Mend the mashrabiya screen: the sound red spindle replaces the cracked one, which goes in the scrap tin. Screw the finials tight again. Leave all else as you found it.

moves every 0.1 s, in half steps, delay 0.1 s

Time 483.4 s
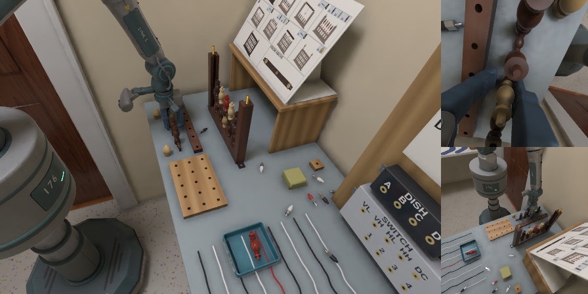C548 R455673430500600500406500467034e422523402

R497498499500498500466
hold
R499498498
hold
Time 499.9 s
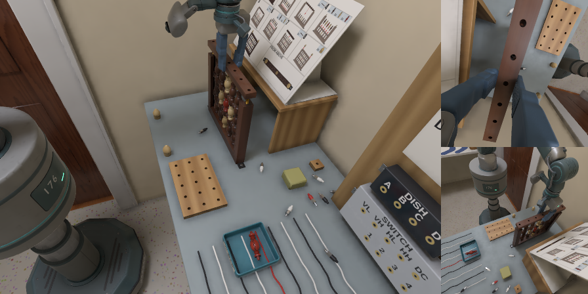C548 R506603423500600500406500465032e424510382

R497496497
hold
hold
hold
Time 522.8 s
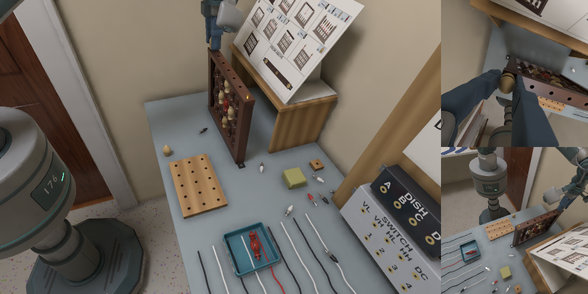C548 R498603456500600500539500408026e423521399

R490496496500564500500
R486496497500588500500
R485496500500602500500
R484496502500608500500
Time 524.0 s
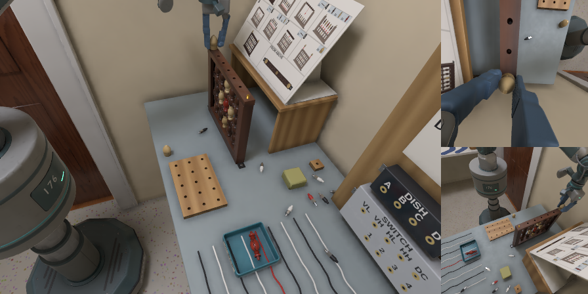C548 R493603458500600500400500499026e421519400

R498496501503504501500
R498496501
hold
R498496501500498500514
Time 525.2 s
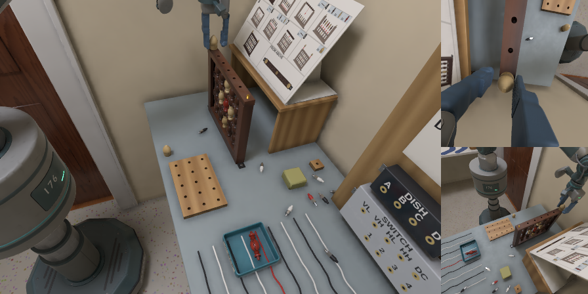C548 R493602457500600500407500463040e420518399

R506498484500392500500
R509498485500392500500
R511496489500392500500
R512496493500392500500
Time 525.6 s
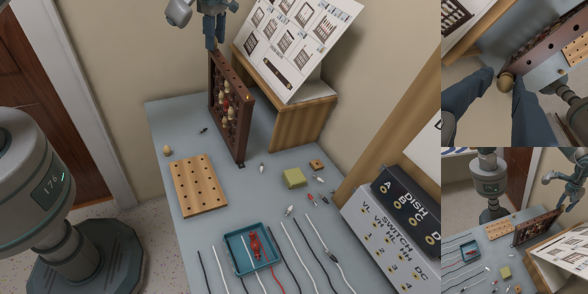C548 R495603455500600500462500408040e421518398

R513498495500392500500
R513498499500404500500
R508498503500422500500
R502496506502450499460
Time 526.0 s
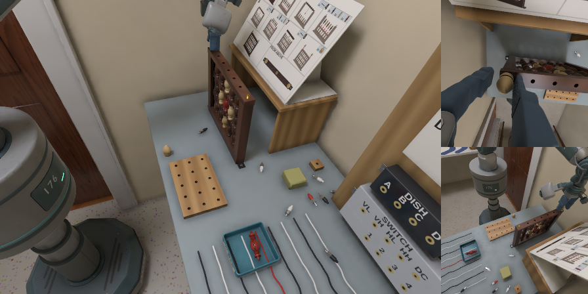C548 R498603455499600500530500405040e423521398

R499496503501478497500
R497496499
R497496499500500500500
hold
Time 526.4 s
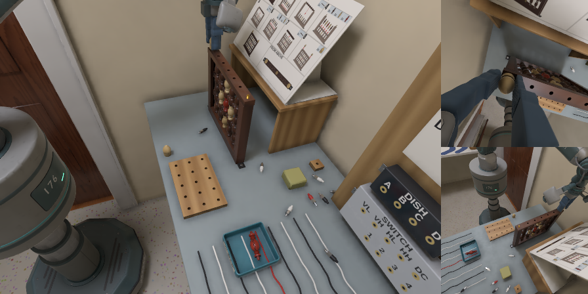C548 R498603456500600500540500408026e423521399

R497496497
R495496498500514500500
R492496497500536500500
R490496496500564500500
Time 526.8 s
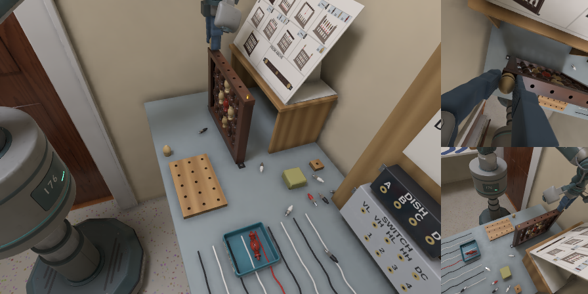C548 R498603456500600500528500404026e423521399

R486496497499588498500
R485498500499602498500
R484498502500608500500
R484498504501608502500
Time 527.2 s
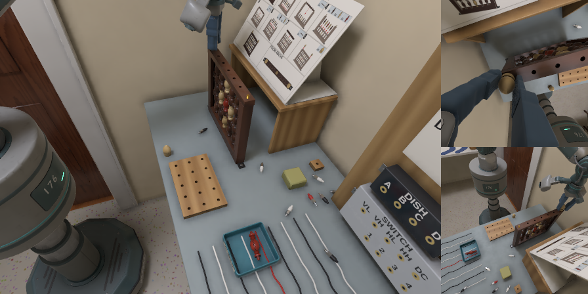C548 R496603455501600500459500409026e421519398

R486498508500608500500
R489498509500606500500
R490498513500606500500
R494498511503596501500
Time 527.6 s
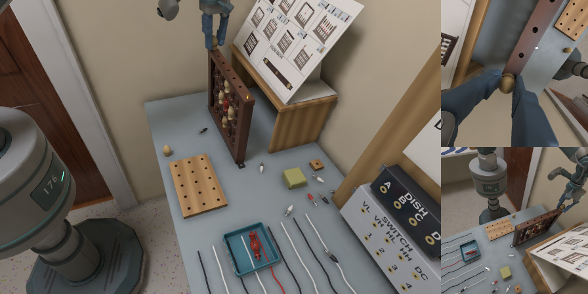C548 R494603457500600499406500465026e421519399

R496496510502578499500
R497496508502550499500
R497496503502522499500
hold
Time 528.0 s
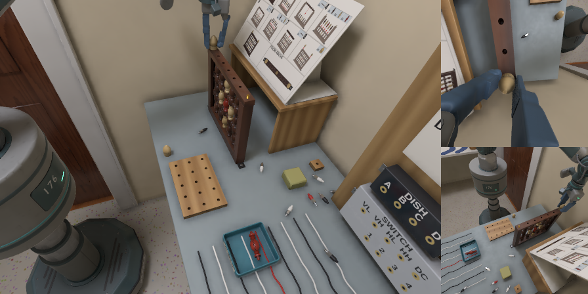C548 R493603459500600500400500504026e421519400

hold
R498496501502500499514
hold
R498496501500498500500
hold
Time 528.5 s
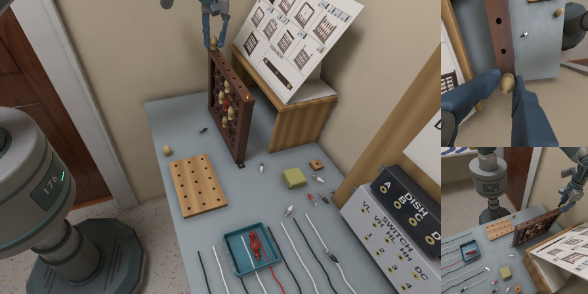C548 R493602459500600500400500505040e421519400

R498498496500494500500
R495498493502476499500
R493498488502450499500
R496496484500422500500
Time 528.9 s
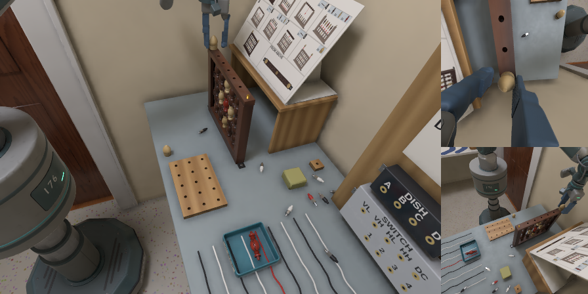C548 R493603459500600500400500493040e420518399

R499494483500402500500
R505496485500394500500
R509496485500392500500
R512498486500392500500
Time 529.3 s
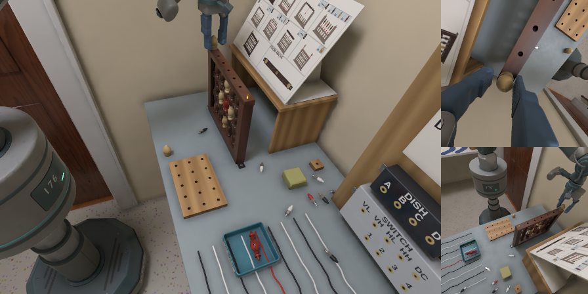C548 R494603456500600501429501430040e421517398

R511498489500392500500
R512498493500392500500
R512496497500396500500
R510498502499412498500
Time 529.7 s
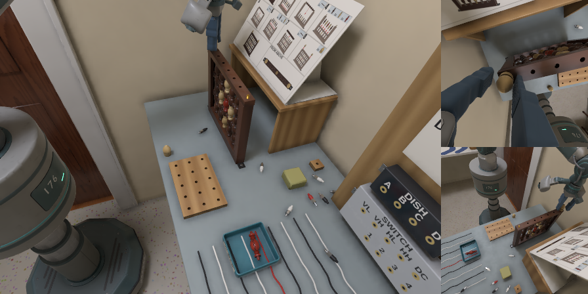C548 R497603455500600501500501400040e423520398

R507496506499434498460
R502496504499464498500
hold
hold
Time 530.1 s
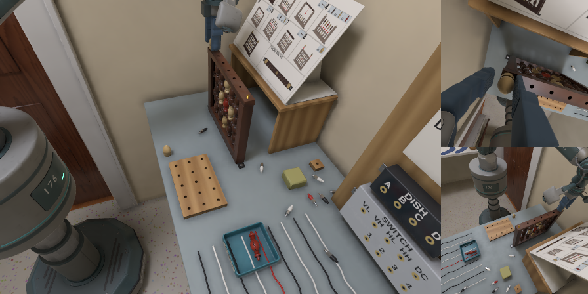C548 R499603456500600500540500408027e423522399

R495496498502506499500
R494496496502524499500
R490496496500550500500
R488496496500578500500
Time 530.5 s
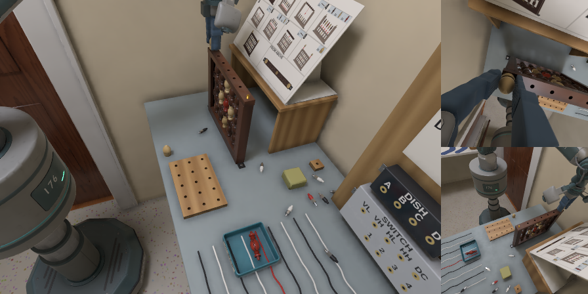C548 R498603456501600500529500404026e423520398

R484496498500596500500
R483496501500606500500
R484496504501608502500
R485496506503608501500
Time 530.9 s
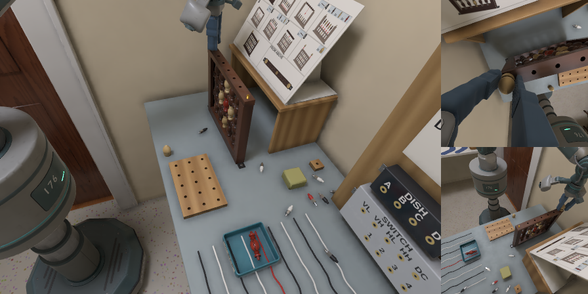C548 R496603455501600499459500409026e421519399

R487496510502606499500
R489496511502606499500
R492496512503604501500
R494496511503588501500
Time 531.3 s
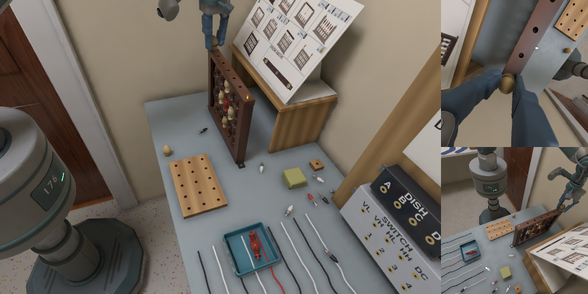C548 R494603457501600499407500464026e421519399

R496496510502566499500
R498496505502536499500
hold
hold
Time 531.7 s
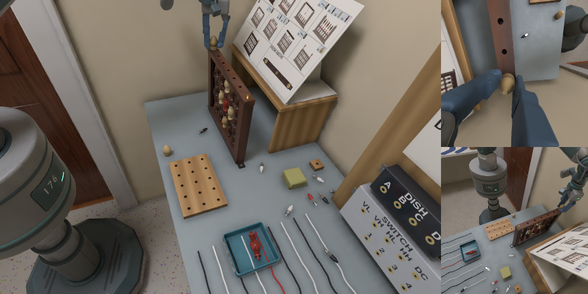C548 R493603459500600500400500505026e421519400

hold
R498496501502498499514
hold
hold
hold
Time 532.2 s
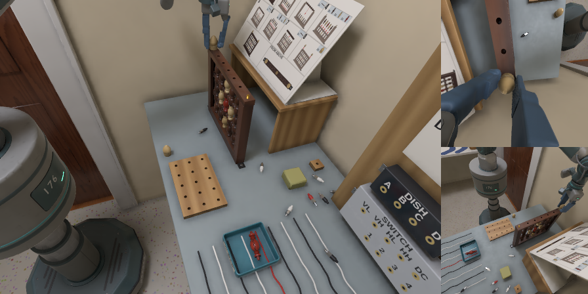C548 R493603459500600500400500504040e421519400

R498496494500486500500
R494496492500464500500
R495496487500436500500
R498496484500412500500
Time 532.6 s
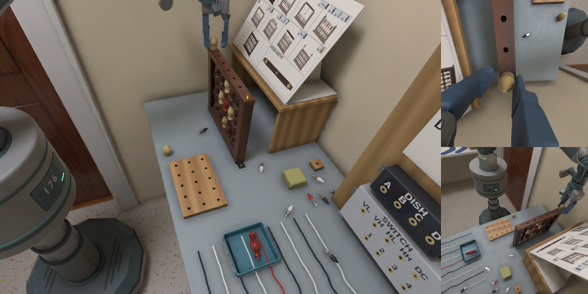C548 R493603458500600500401500487040e420518399

R502496484500398500500
R506496484500392500500
R509498485500392500500
R511498489500392500500
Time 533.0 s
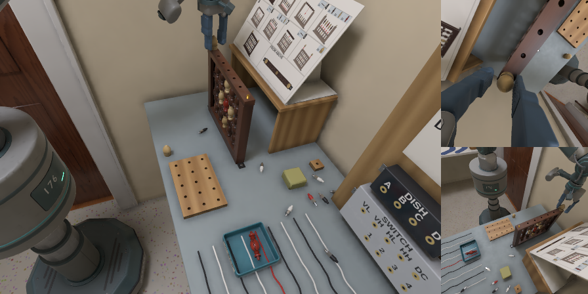C548 R494603456500600500436500423040e421517398

R512496493500392500500
R513496495500392500500
R513498499500404500500
R508498503500422500500
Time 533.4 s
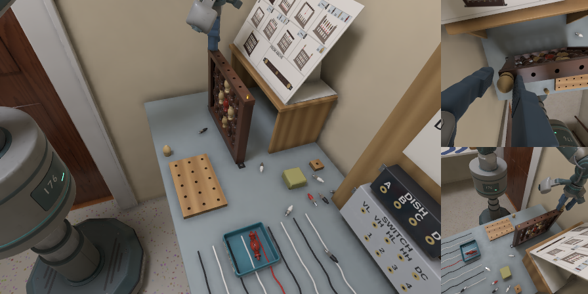C548 R497603455500600500509500400040e423520398

R502496506499448498460
hold
R497498499502496499500
hold
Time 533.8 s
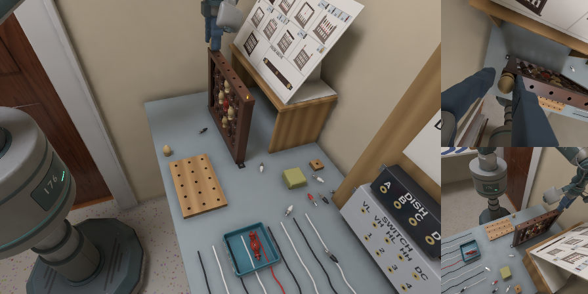C548 R498603456500600500539500408027e424522399

hold
hold
R495496498500514500500
R492496497500536500500
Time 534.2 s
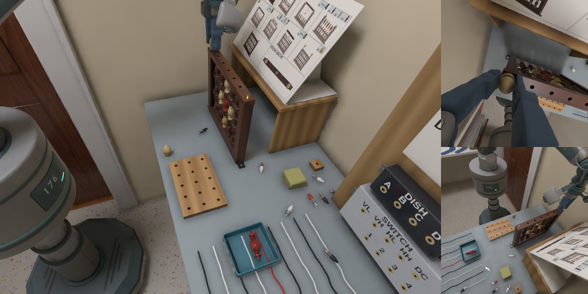C548 R498603456500600500536500407026e423522399

R490496496502564499500
R486496497502588499500
R485496500500602500500
R484496502500606500500
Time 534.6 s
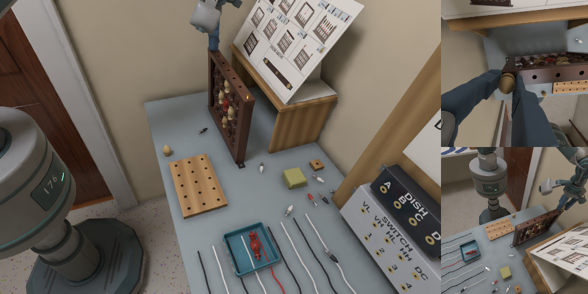C548 R496603455501600500478500402026e422519398

R485496506500608500500
R486496508500608500500
R489496509502608499500
R492496512502606499500
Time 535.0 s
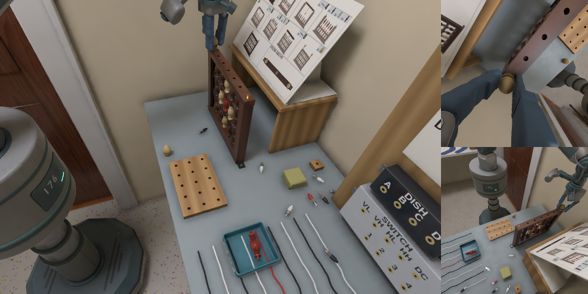C548 R494603457500600499415500447026e421518399

R494496511502596499500
R496496510502578499500
R497496508502550499500
R498496505502522499500
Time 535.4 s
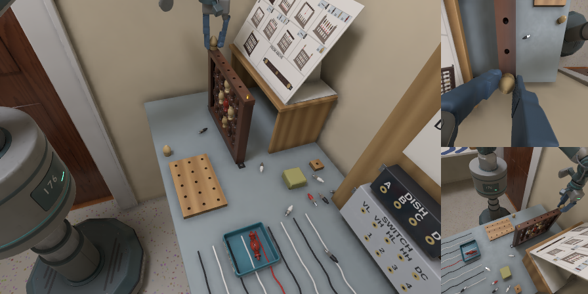C548 R493603458500600499400500502026e421520400

hold
hold
R498496501502498499514
hold
hold
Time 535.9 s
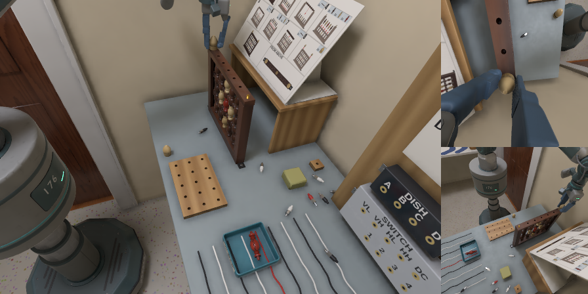C548 R493603459500600500400500505027e421519400

hold
R498496496500496500500
R495496493500476500500
R494496490502450499500
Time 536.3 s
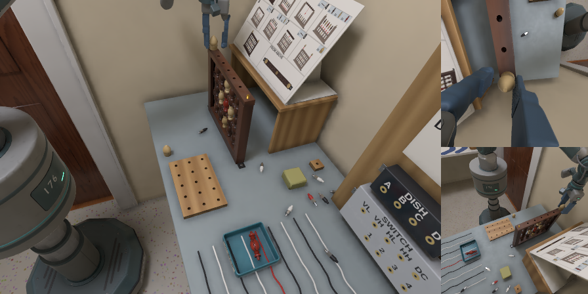C548 R493603459500600500400500502040e421519400

R496496484502422499500
R501496482500402500500
R506496482500394500500
R509498485500392500500
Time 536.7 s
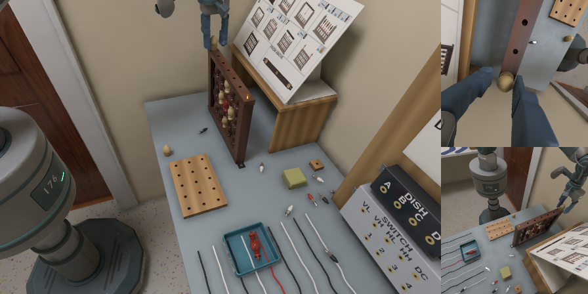C548 R493603457500600500417500445040e420517398

R510498487500392500500
R511496491500392500500
R512496493500392500500
R512496497499396498500
